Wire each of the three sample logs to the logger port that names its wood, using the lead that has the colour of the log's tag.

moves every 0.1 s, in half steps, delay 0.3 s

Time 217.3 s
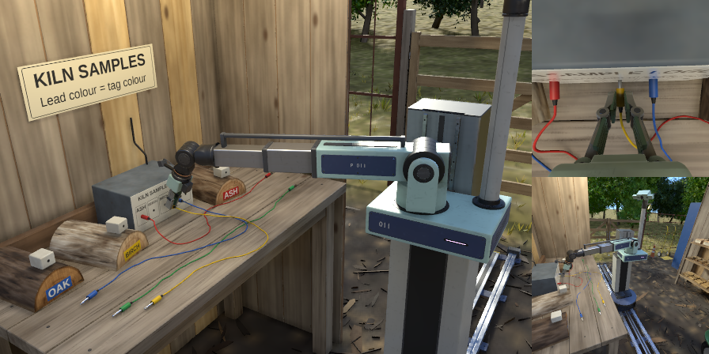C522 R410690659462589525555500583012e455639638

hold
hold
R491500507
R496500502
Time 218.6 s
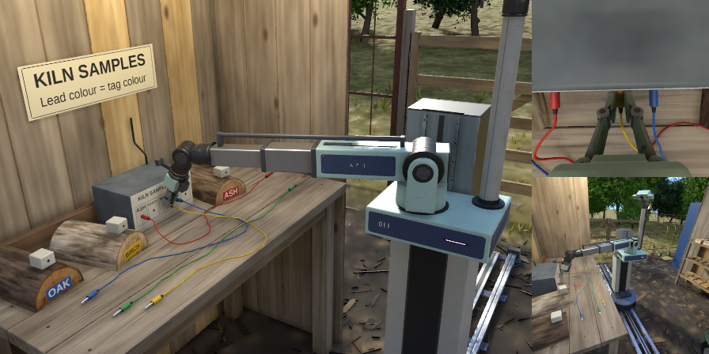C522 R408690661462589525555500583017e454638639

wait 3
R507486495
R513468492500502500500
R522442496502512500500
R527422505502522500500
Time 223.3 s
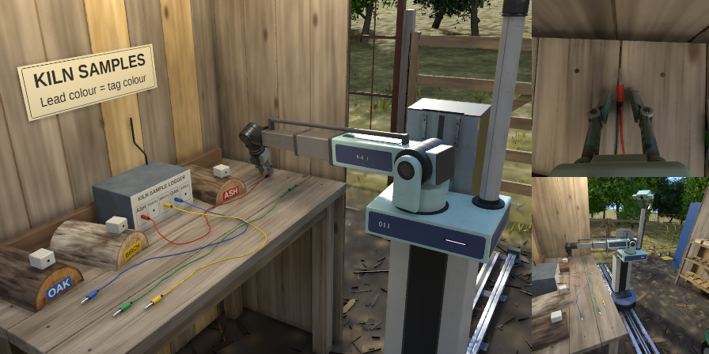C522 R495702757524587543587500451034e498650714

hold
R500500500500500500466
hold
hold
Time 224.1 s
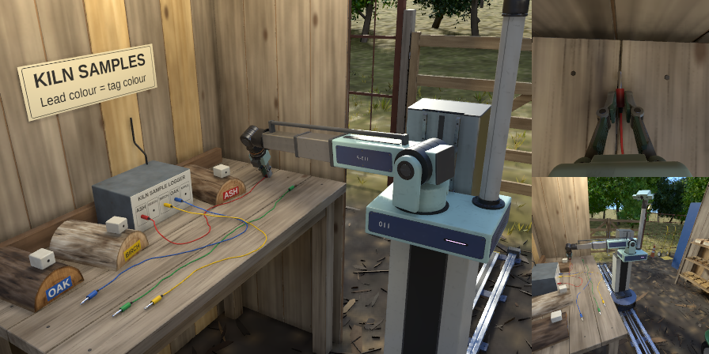C522 R496703758524587543587500451012e498651715

R500466498500486500500
R498444486500476500500
R495432470500468500500
R490426449500460500500
R486430429500456500500
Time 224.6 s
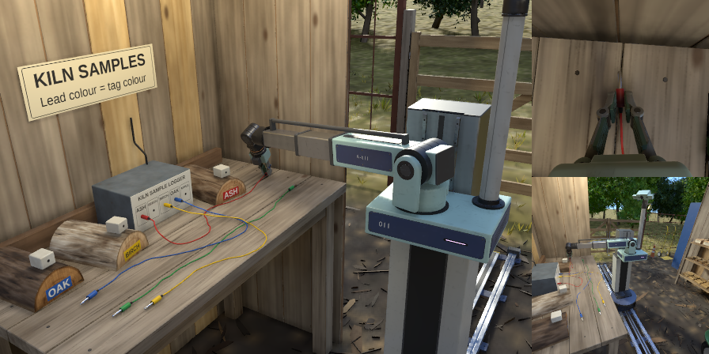C522 R496698758521587545590500457012e500647713

R482440415500454500500
R479450406502454500500
R479458402500454500500
R479466400500454500500
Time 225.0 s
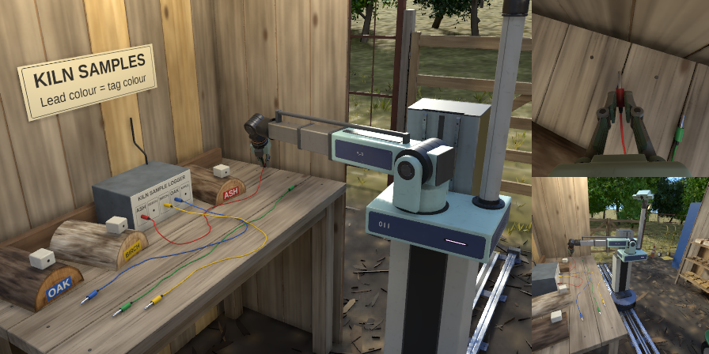C522 R493686746509587549598500482012e505636701

R478472398500454500500
R478478396500454500500
R476482394500452500500
R474486394498452500500
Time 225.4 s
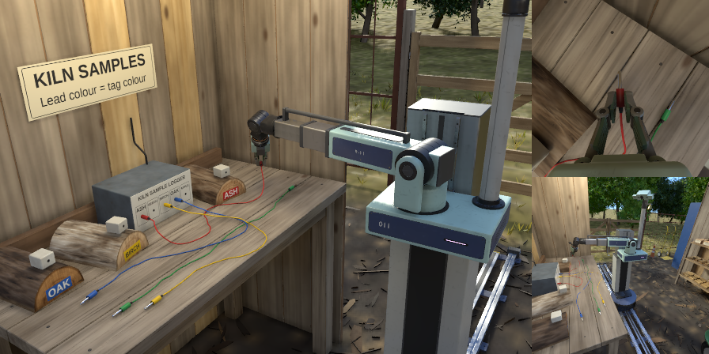C522 R489679729495587550599500510012e510630683

R474490394498454500500
R472492396498454500500
R471498401500454500500
R467502407500454500500
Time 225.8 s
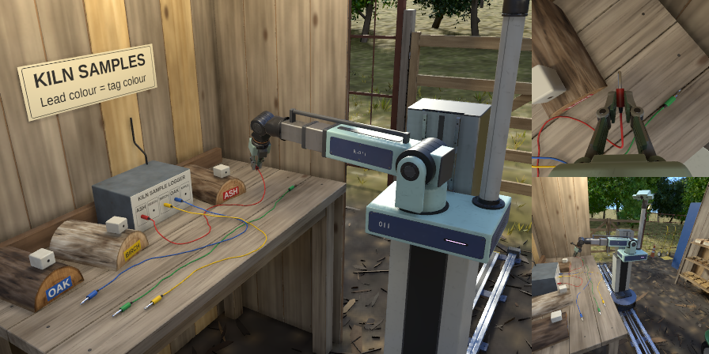C522 R485676710481587546592499539012e515628668

R462510428500458500500
R456514453498462502500
R458512487498472500500
R465506508498480500500
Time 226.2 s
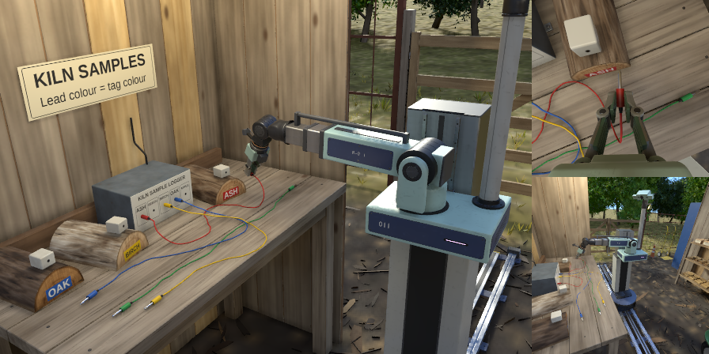C522 R479676693469587539578499563012e517628656

R476502517
R484500516
R491500509
hold
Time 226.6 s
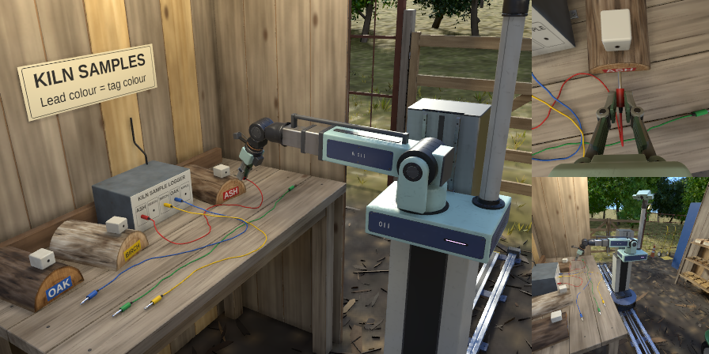C522 R472678692464587534568500573012e513629659

hold
hold
R493500507500498500500
R486500516
R478500521
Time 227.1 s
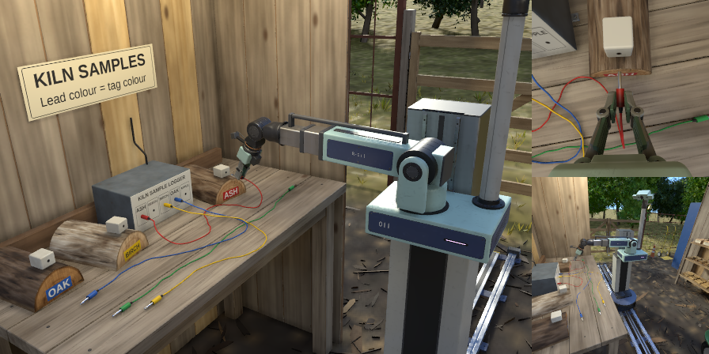C522 R471678693464587534568500573012e512629660

R478500521500498502500
R480498518
R484498516
R484500516
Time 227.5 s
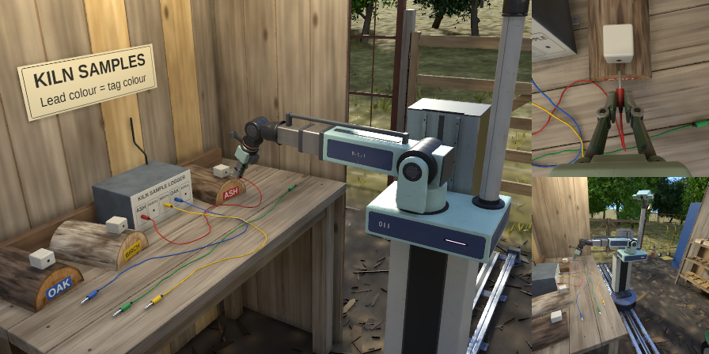C522 R468678696463587533567500574012e509629663

R482500516
R480500518
R476500521
R474500523
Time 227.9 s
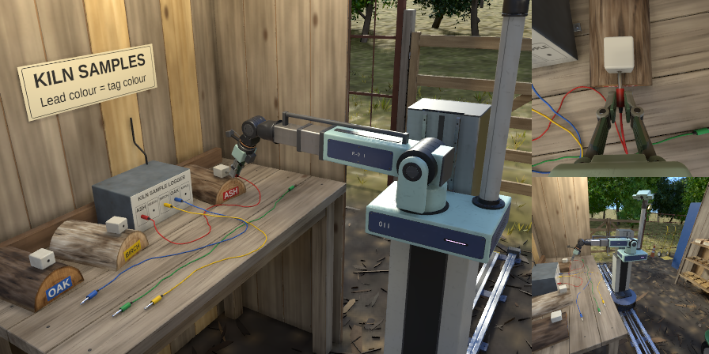C522 R465678699463587533567500574012e506629666

R469500526502500500500
R474500523
R474502521
R482502516
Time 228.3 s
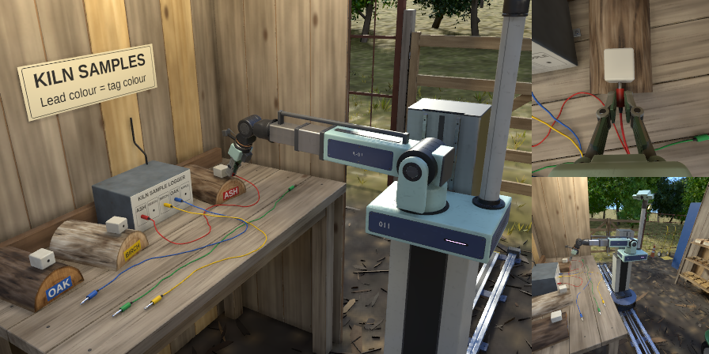C522 R462678702464587532567500574013e503629669

R487500512
hold
hold
hold
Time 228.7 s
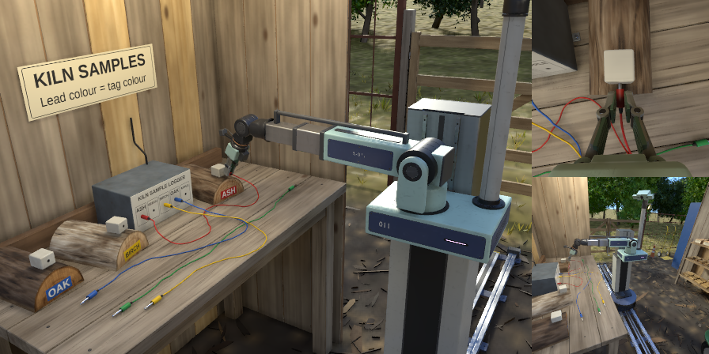C522 R460678704464587533567500574013e500629671

R485500512
R478500519
R471500525
R469500528
R476500521
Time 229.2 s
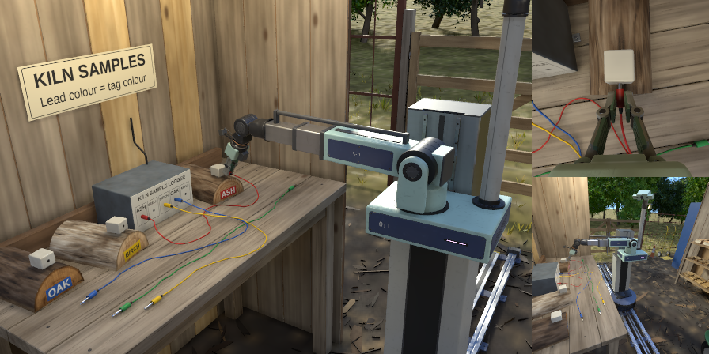C522 R459678705464587533567500574013e499629672

hold
hold
hold
hold
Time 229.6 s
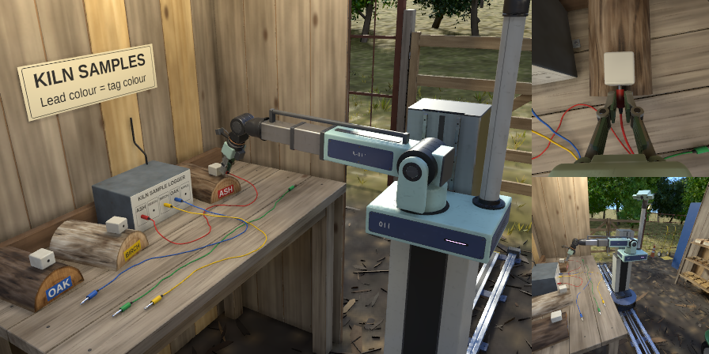C522 R456678708464587533567500574012e496629674

R485500512
R480500516
R480500516
R483500514
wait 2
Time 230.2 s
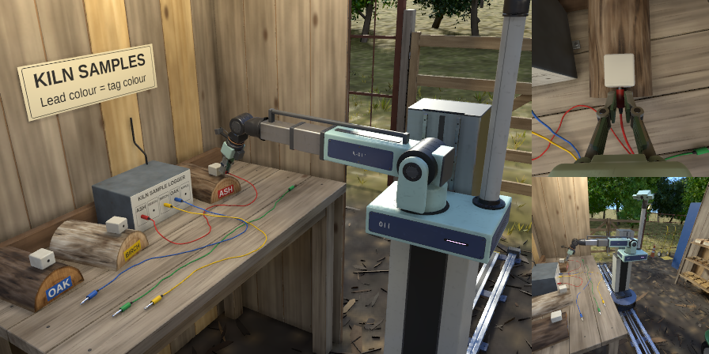C522 R455678709464587533567500574012e495629675

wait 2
R493500505
R498500502
R500500500
R502498498
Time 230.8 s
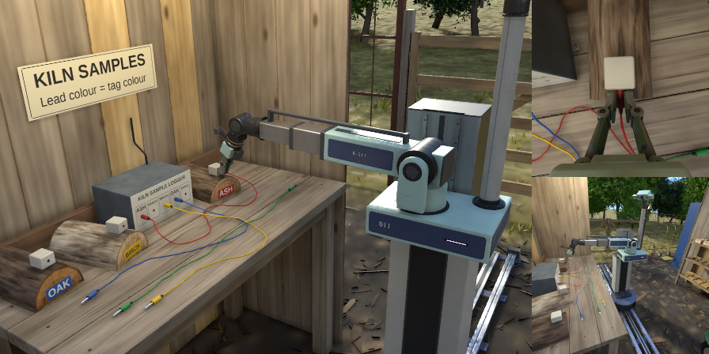C522 R455678709464588533567500574012e495629676

hold
hold
R502498498500500500521
hold
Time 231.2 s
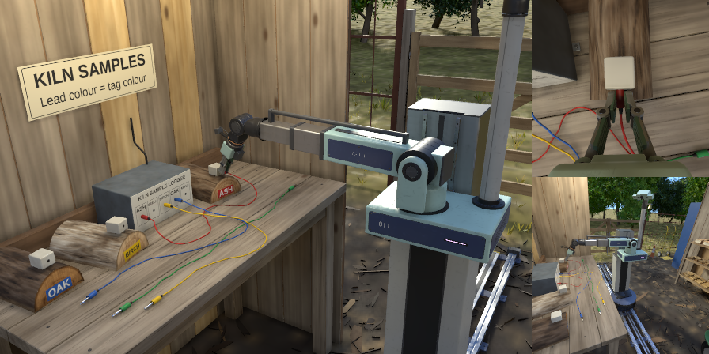C522 R455678709463587533567500574012e496629675

hold
hold
hold
R500502500
hold
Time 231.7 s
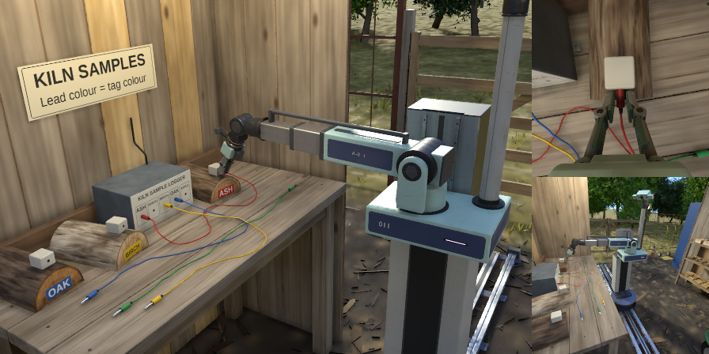C522 R455678709463587533567500574034e496629675

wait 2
R507486495
R512470485500498500500
R514460460500490500500
R506460433500478500500
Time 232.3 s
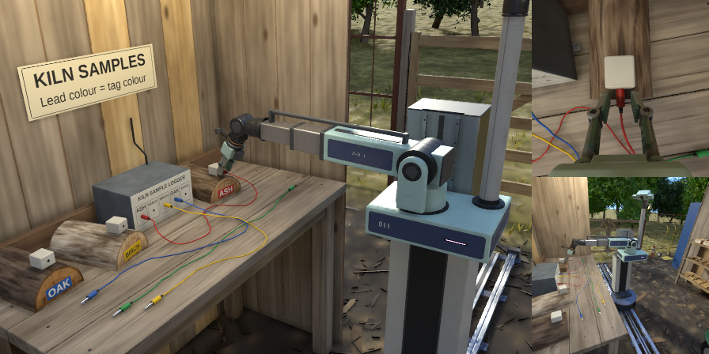C522 R455678709463587533567500574034e496629675

R497468404500468500500
R489478383500464500500
R483486371500462500500
R479492368500462502500
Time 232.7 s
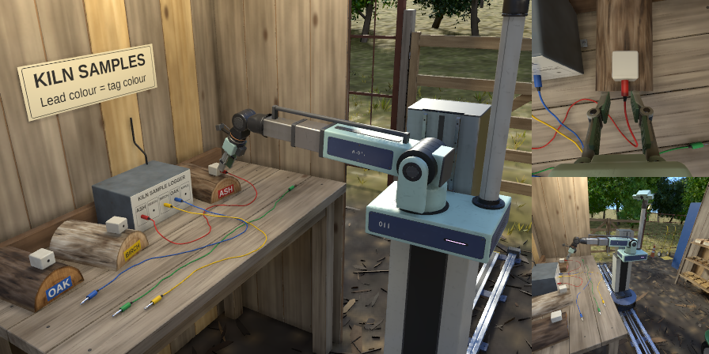C522 R457671701461587530561500580034e500623667

R477498366500462500500
R477502366498462500500
R475504366498460500500
R475504368498460500500
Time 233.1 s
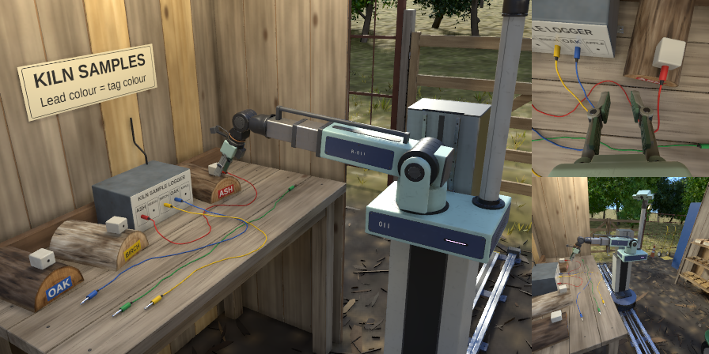C522 R454669678454587521541499591034e501622651

R473506368500460500500
R473508368500462500500
R473510368498462500500
R473510368498462500500
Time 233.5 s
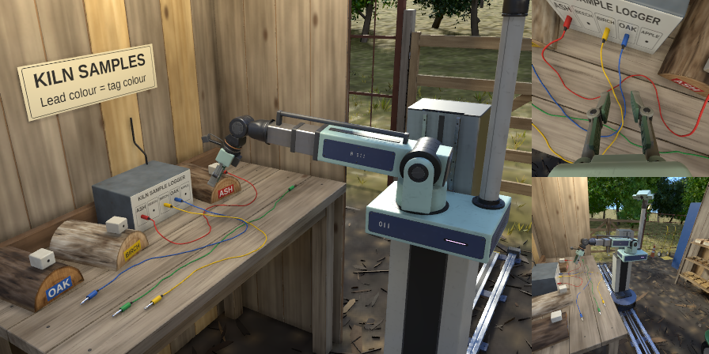C522 R449669654451587509518500598034e499622637

R473510368498460500500
R473512368500460500500
R473512368498462502500
R471514368498462502500
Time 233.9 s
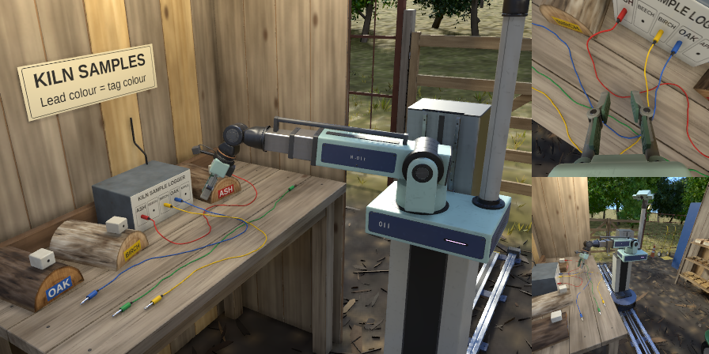C522 R444671630450587497494500600034e496624623

R471514370498462500500
R471516370500460500500
R471518370500460500500
R471518370500462500500
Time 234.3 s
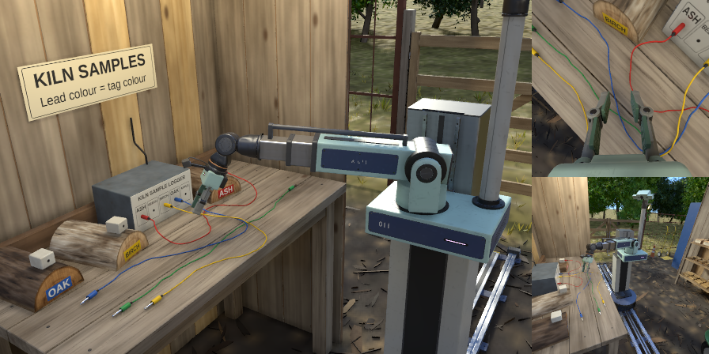C522 R439673607452586486471500596034e490626609

R471520370498462500500
R471522370498462500500
R469526371498460500500
R470528375500460500500
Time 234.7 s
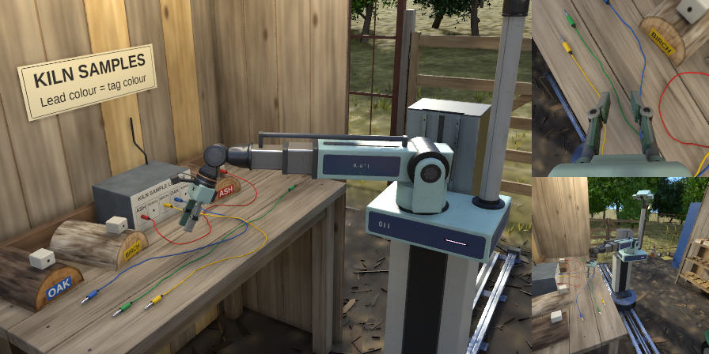C522 R434677583457587475449499586034e482629595

R471530385500462500500
R475530400498462500500
R479530424498466500500
R484530447498470500500
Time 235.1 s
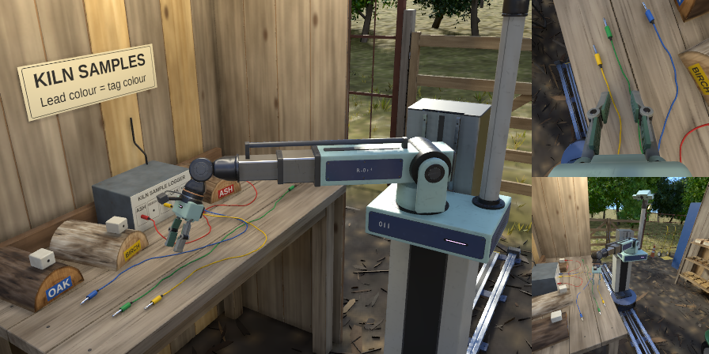C522 R428681561464587465430499571034e473633580

R491524471500480500500
R494518485500488500500
hold
hold
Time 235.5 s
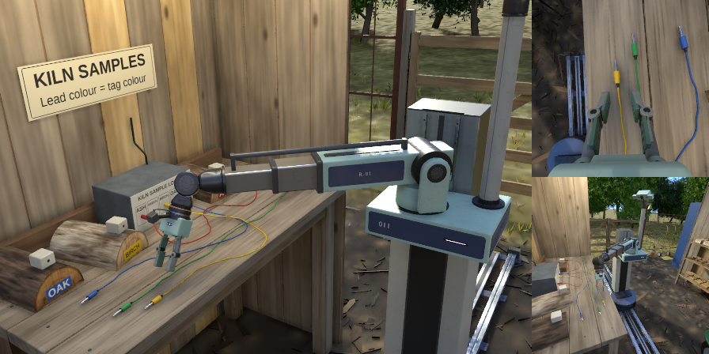C522 R425687547472586458417500555034e465637574

hold
R500500500
hold
R500504498
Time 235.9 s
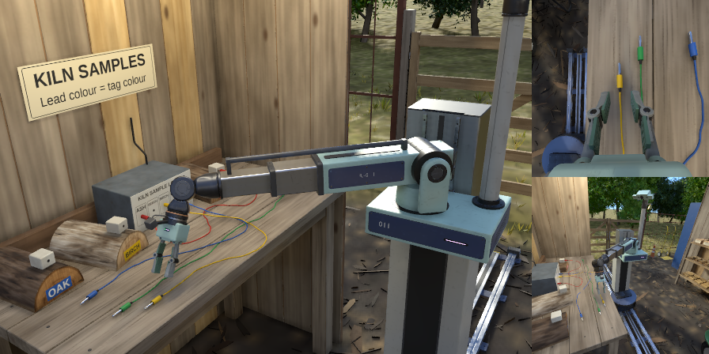C522 R424688546473586457415500553034e464638573

R495520491
R490538481
R485552472
R482558470
R485554474
R488544479500502500500
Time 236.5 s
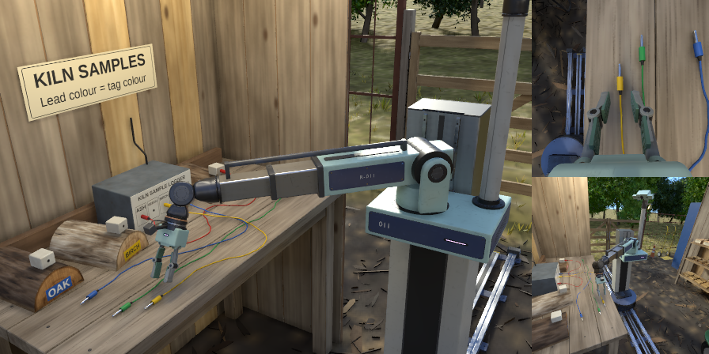C522 R423694543473586457415500553034e463643571

R492530485
R495518491
hold
R498504498
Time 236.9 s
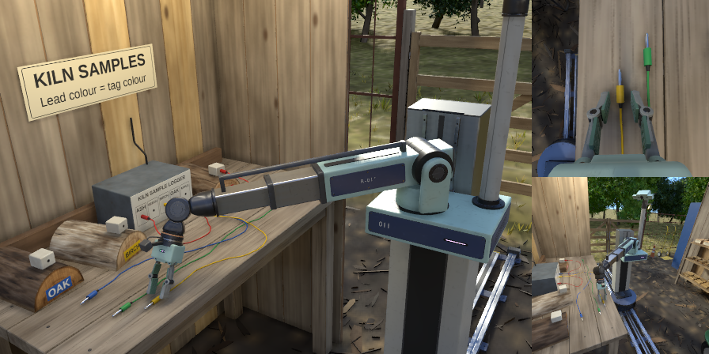C522 R420702539473586457415500553034e460650567

hold
R500500500500500500466
hold
hold
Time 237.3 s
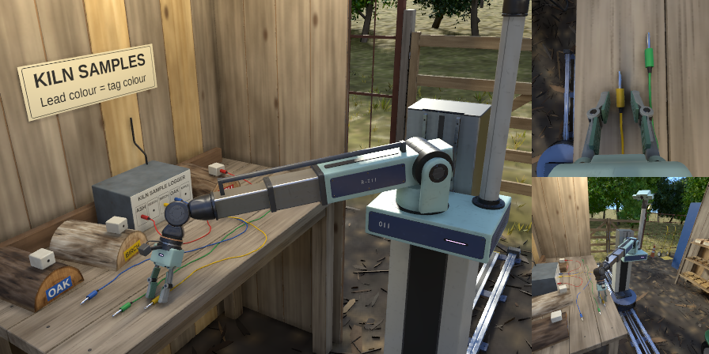C522 R420703539473586458415500553034e460651567

R500500500
hold
hold
hold
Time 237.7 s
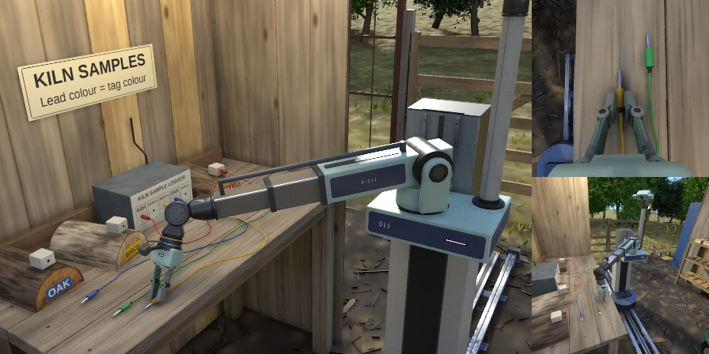C522 R420703539473586458415500553012e460651567

hold
R500486500500506500500
R500470500500512500500
R499452506500522500500
R497442512500532500500
R497438523500538500500
R496438533500542500500
R495442545500544500500
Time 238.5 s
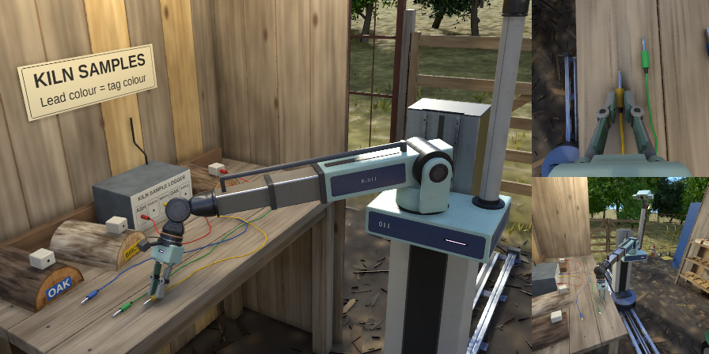C522 R420698539469586460420500561012e462645566

R492448553500544500500
R493454561500544500500
R491460565500544500500
R492466567500544500500
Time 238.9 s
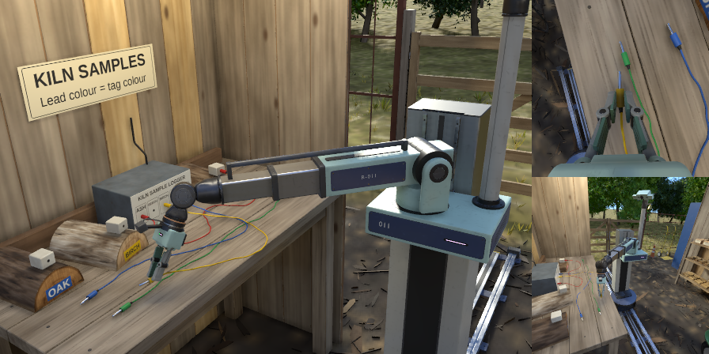C522 R419687545460587469439500579012e467636567

R490472570500542502500
R488478572500542502500
R488480574500544500500
R486486574500544500500
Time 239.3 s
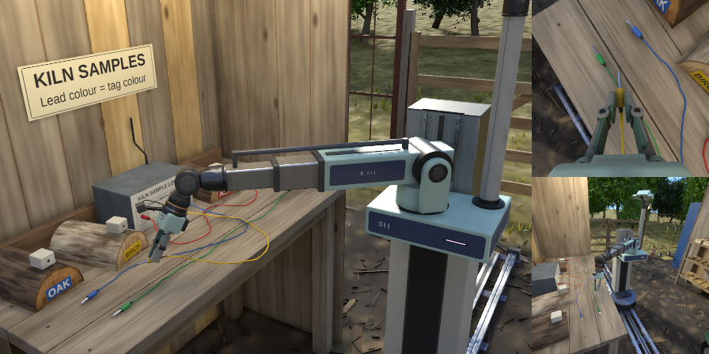C522 R418680557454587481462500593012e469631572

R486490574502544500500
R484494576502544500500
R484496574500544500500
R482502570500542500500
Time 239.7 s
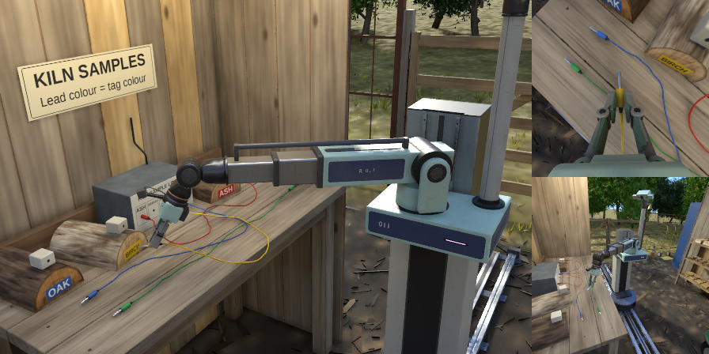C522 R415677570450586493488501599012e468628577

R479506565500542500500
R472510554502540500500
R467512542502536500500
R463510530500528500500
